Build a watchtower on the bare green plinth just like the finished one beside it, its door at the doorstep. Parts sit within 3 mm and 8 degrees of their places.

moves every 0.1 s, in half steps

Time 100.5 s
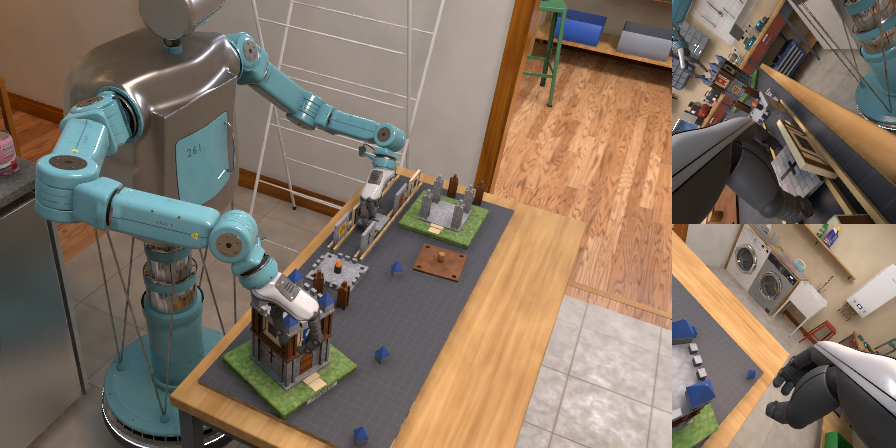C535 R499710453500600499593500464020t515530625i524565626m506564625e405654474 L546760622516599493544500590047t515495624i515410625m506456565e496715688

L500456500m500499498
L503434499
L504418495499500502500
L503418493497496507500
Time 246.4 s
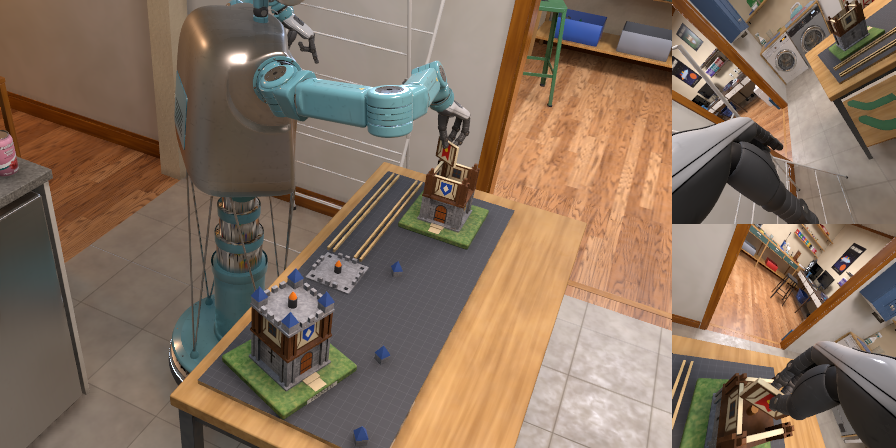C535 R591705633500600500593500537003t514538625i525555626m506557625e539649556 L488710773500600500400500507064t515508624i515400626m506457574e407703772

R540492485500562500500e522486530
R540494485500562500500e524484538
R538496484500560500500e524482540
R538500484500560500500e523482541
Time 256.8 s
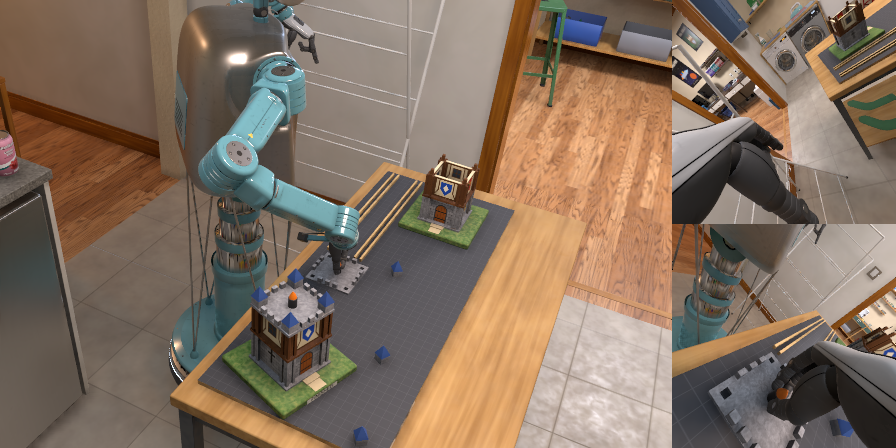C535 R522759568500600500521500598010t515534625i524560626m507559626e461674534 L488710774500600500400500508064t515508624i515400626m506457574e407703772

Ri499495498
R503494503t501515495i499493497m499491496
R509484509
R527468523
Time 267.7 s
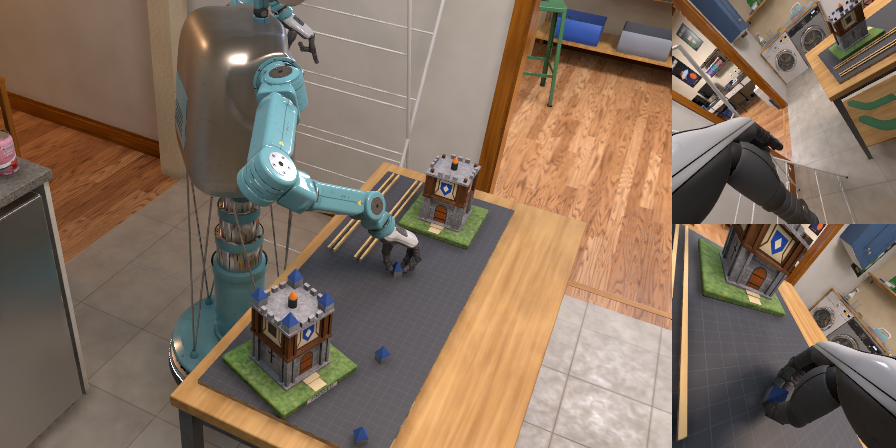C535 R558759570500600500598500520021t515529625i524564626m507565626e481677531 L488710774500600500400500508064t515508624i515400626m506457574e407703772

Rt501511496i499496498m500497498
Rt501512496i499495498m499496498
Rt501511497i499494498m499495498
R502496501
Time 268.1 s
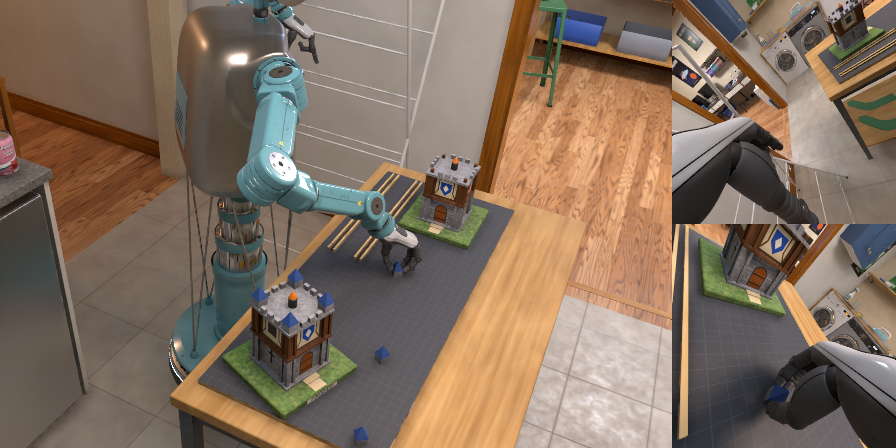C535 R558759570500600500598500520020t515530624i524565625m506565625e480677531 L488710774500600500400500508064t515508624i515400626m506457574e407703772

R505490504500502500500
R516476518500508500500e523488497
R535454538501516498500e552478497
R551434557498522499500e584466499
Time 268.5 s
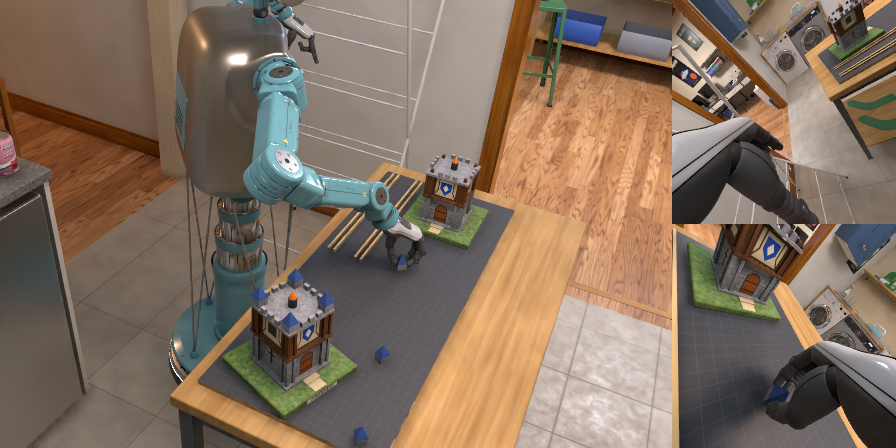C535 R562754574500600500599500514020t515530624i524565625m506565625e486674530 L488710773500600500400500507064t515508624i515400626m506457574e407703772

R564418571498528499500e607466507
R569414580500530500500
R570410578500530500500
R569412576500530500500
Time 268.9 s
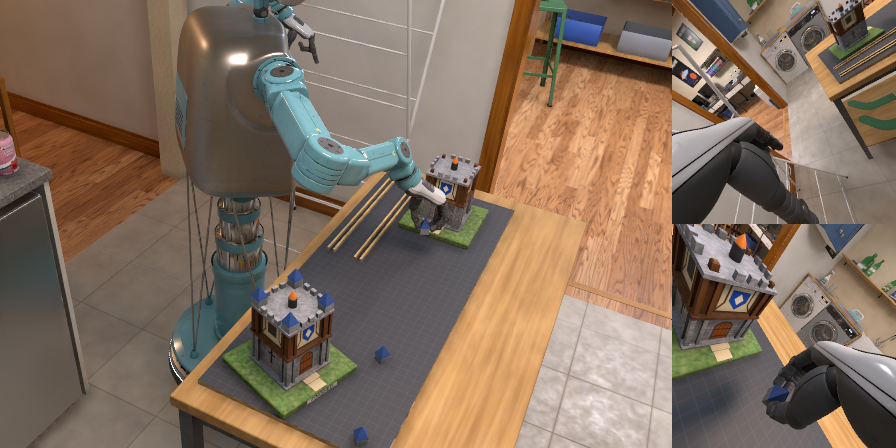C535 R576736590500600500600500493020t515530624i524565625m506565625e509668534 L488710774500600500400500508064t515508624i515400626m506457574e407703772

R569412576500532500500
R569414576500532500500
R570414578500532500500
R568434578500530500500e596450588
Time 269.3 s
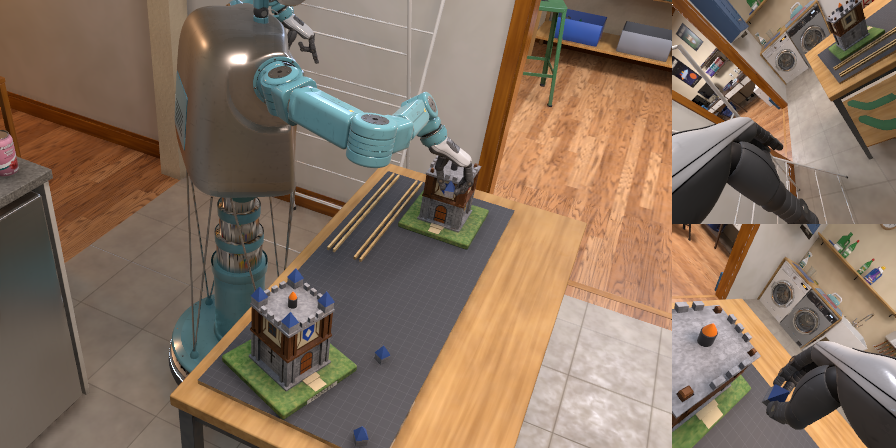C535 R591718606500600500595500470020t515530624i524565625m506565625e533660548 L488710774500600500400500507064t515508624i515400626m506457574e407703772

R562466571498526499500e578460589
R546490552498520499500
R526502530501512498500
R512504512
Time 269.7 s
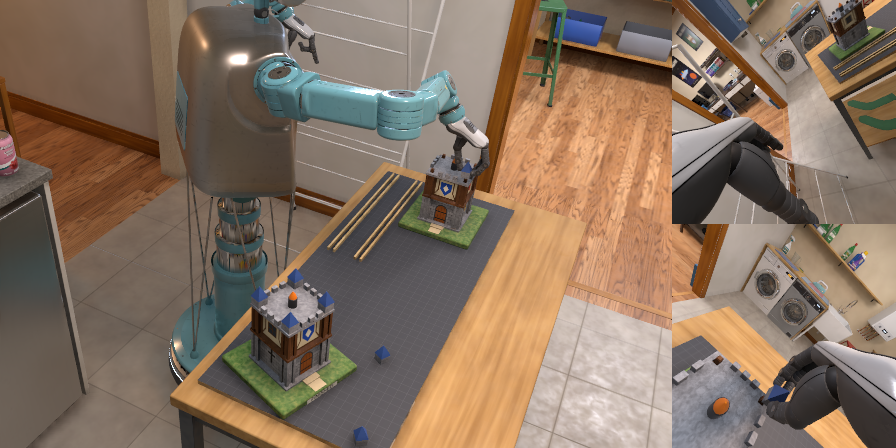C535 R601713617500600500590500455020t515530624i524565625m506565625e546654563 L488710774500600500400500507064t515508624i515400626m506457574e407703772

hold
R502500501500500500500
R500500500
hold
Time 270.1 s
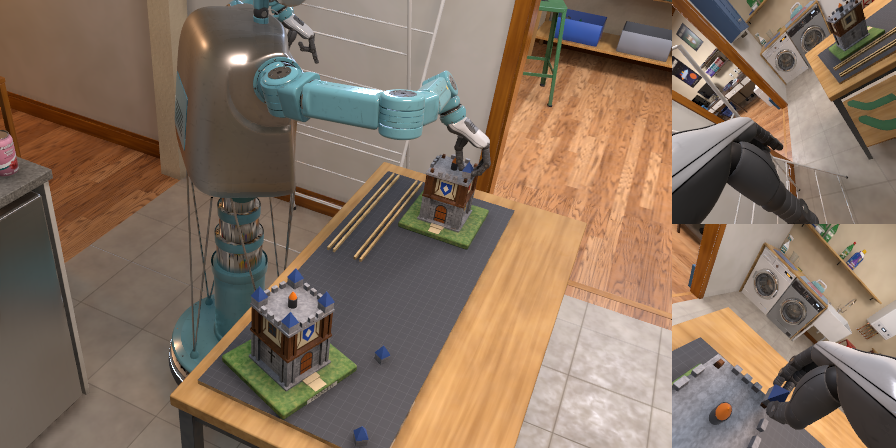C535 R601714618500600500589500455020t515530624i524565625m506565625e546654564 L488710774500600500400500508064t515508624i515400626m506457574e407703772

R498500499501500503500
R500502500503504508500
R500504500505504509500
R500508500
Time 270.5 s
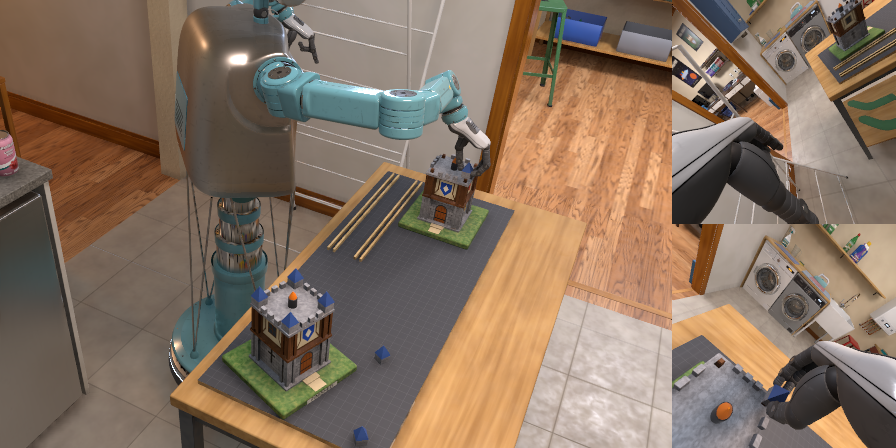C535 R601714618496600502588504454020t515530624i524565625m506565625e547654564 L488710774500600500400500508064t515508624i515400626m506457574e407703772

R500510500
R500510500
R500510500
R500510500
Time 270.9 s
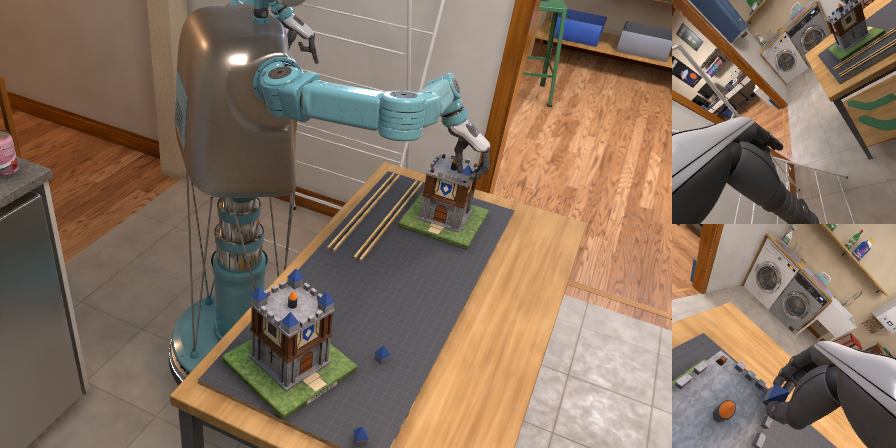C535 R601716618496600502588505454020t515530624i524565625m506565625e547655564 L488710774500600500400500508064t515508624i515400626m506457574e407703772

R500510500
R500510500
R500508500
hold
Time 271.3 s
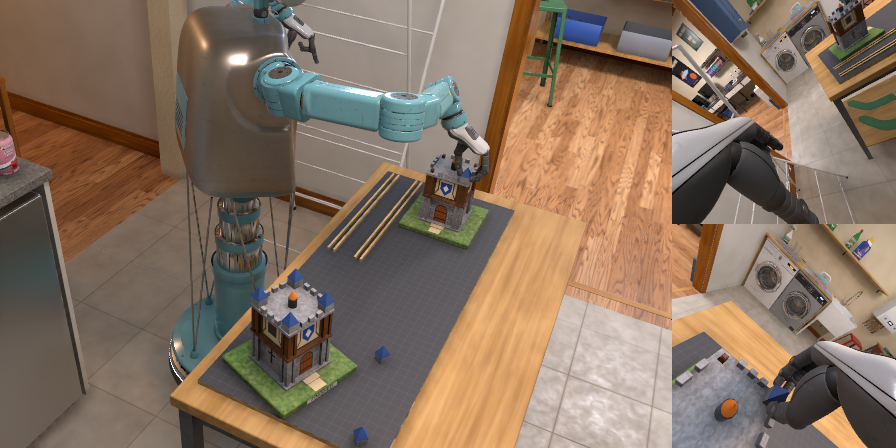C535 R601718618496600502588505454020t515530624i524565625m506565625e547656564 L488710774500600500400500508064t515508624i515400626m506457574e407703772

hold
Rt500505499i500497500m500498500
Rt501500500i500499500m500499500
Rt500499500i500501500m500501500
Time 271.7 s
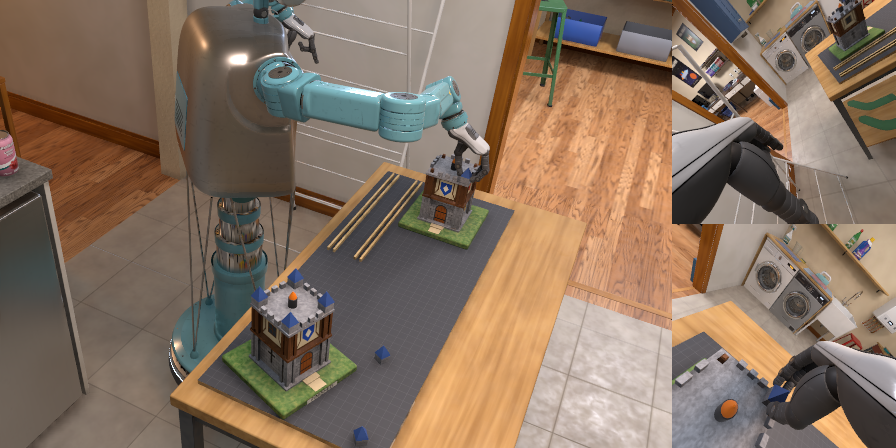C535 R601718618496600502588505453021t515530624i524565626m506566625e547656564 L488710774500600500400500508064t515508624i515400626m506457574e407703772

Rt500498500i500502500m500502500
Rt500498500i500502500m500502500
Rt500497500i500503500m500503500
Rt500492500i500505500m500505500
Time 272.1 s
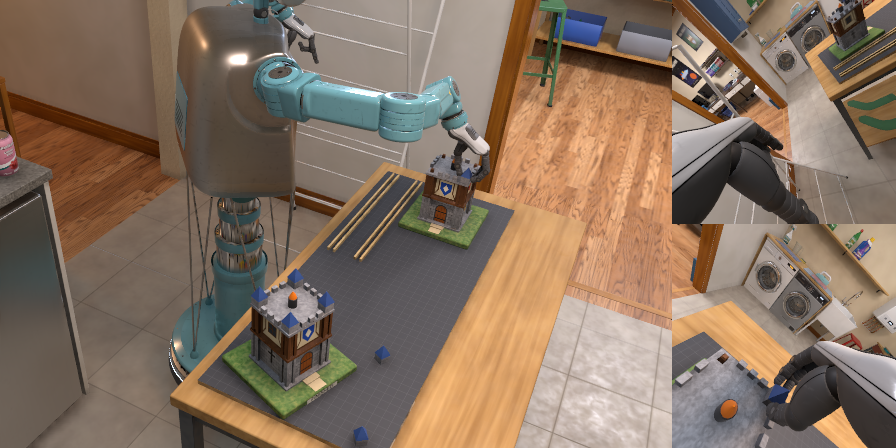C535 R601718618496600502588505453025t515528624i524568626m506569625e547656564 L488710774500600500400500508064t515508624i515400626m506457574e407703772

Rt501490501i500504500m500503500
Rt501490501
hold
hold
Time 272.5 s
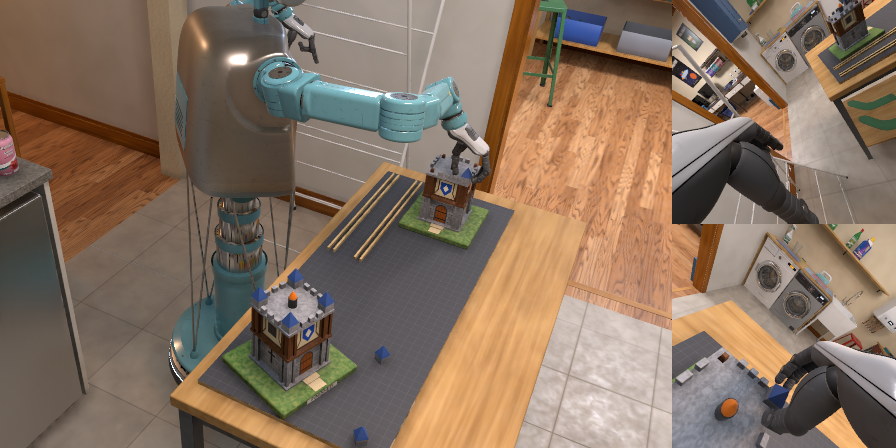C535 R601718618496600502588505454038t515518625i524572626m506571625e547656564 L488710774500600500400500508064t515508624i515400626m506457574e407703772

Rt500502500
R499496497499502497500
R496490494497502492500t500503500
R490478480495502491500
R481466460497504497500
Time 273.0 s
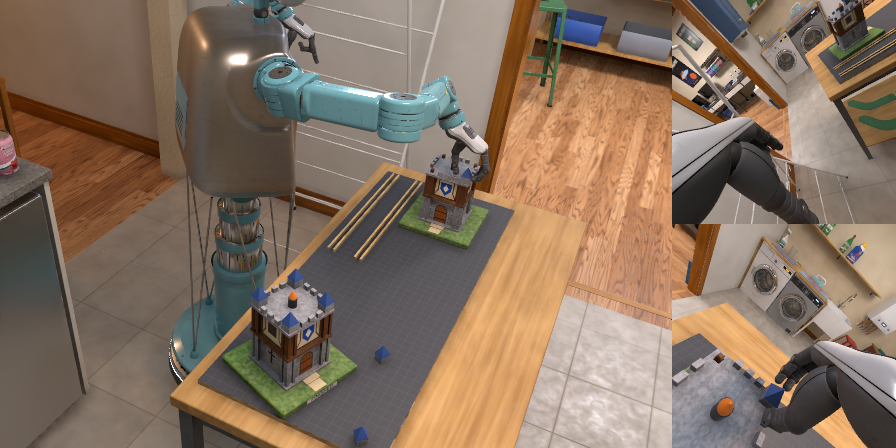C535 R600716616500600500588501452036t515521625i524572626m506571625e546656562 L488710774500600500400500508064t515508624i515400626m506457574e407703772

R470472436500508500500
R459498413500510500500
R453522397500512500500
R450536389499514502500
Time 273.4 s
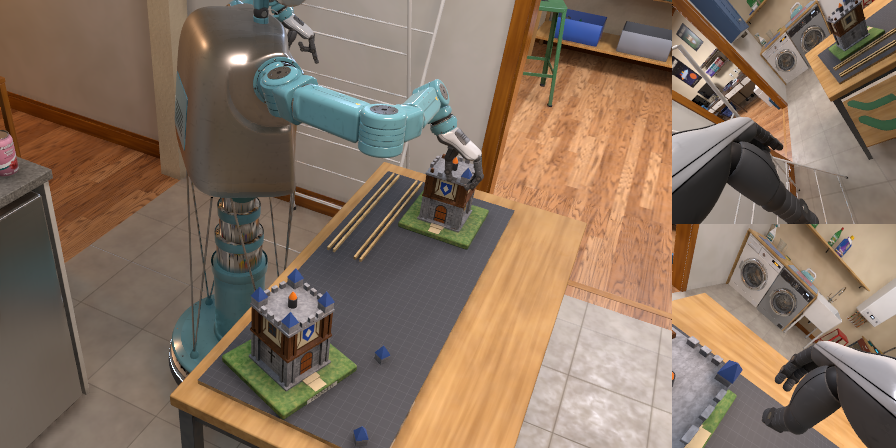C535 R592715599500600501585500447035t515521625i524572626m506571625e534659549 L488710774500600500400500508064t515508624i515400626m506457574e407703772

R448538388499514502500
R449538391500514500500
R448538392500512500500
R450538393499512502500
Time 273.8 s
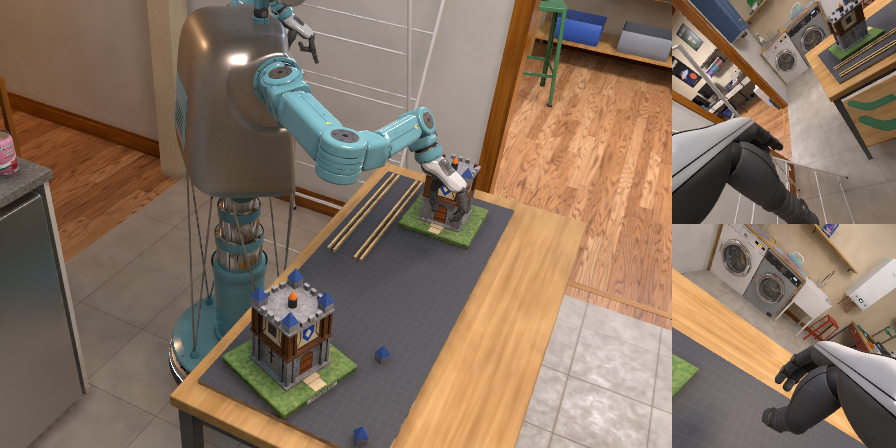C535 R581723576500600501579500439035t515521625i524572626m506571625e513667535 L488710774500600500400500508064t515508624i515400626m506457574e407703772

R450538393497514501500e393534468
R451538391498514499500
R450536393500512500500
R449536391500512500500
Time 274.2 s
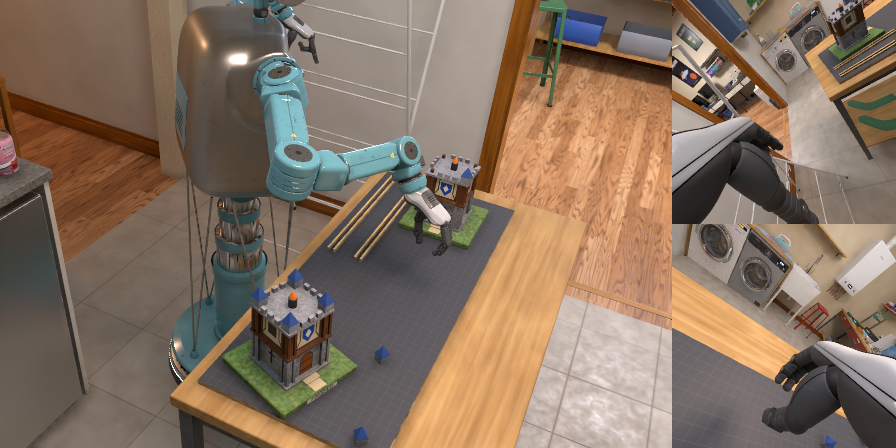C535 R570731553500600500573500431035t515521625i524572626m506571625e490673530 L488710773500600500400500508064t515508624i515400626m506457574e407703772

R450536393500514500500e411516501
R450538393500514500500e422514506
R451538391500514500500e428512509
R448538388498514499500e438508511
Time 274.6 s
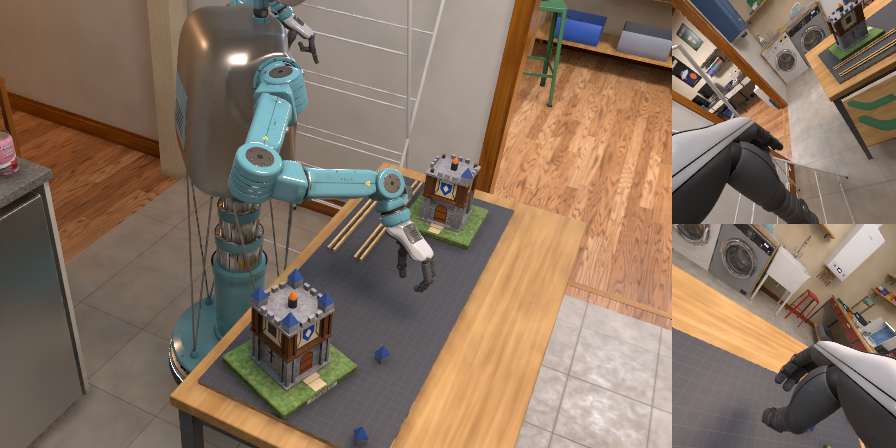C535 R559739530500600501566501425035t515521625i524572626m506571625e473676531 L488710774500600500400500508064t515508624i515400626m506457574e407703772

R448538388498514499500e449502510
R449538391500512500500e463502509
R453534401500512500500e474506508
R460528415498510499500
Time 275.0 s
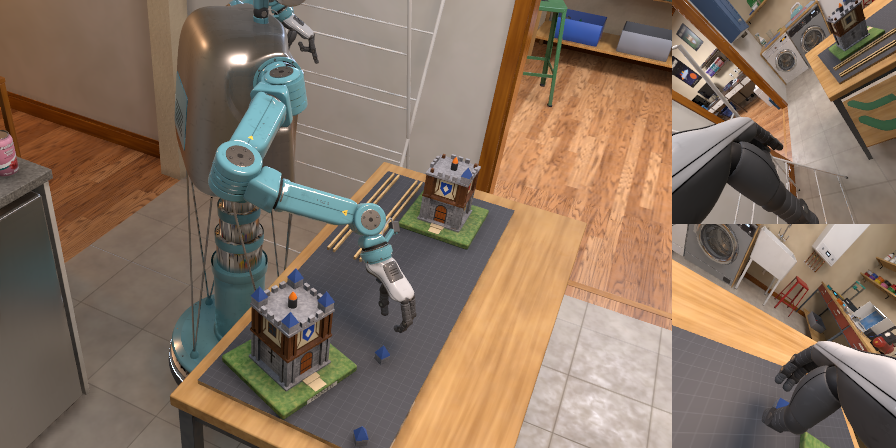C535 R548746507500600501558501419035t515521625i524572626m506571625e464677533 L488710774500600500400500507064t515508624i515400626m506457574e407703772

R471520438498508499500
R484512464
R493506486
hold
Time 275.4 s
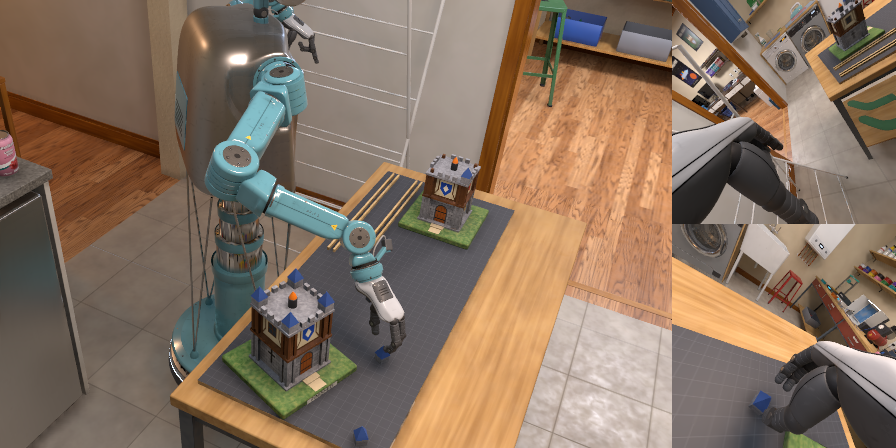C535 R544750498500600500555500417035t515521625i524572626m506571625e463677534 L488710774500600500400500508064t515508624i515400626m506457574e407703772

R500500500
hold
hold
R504500500
R507502499
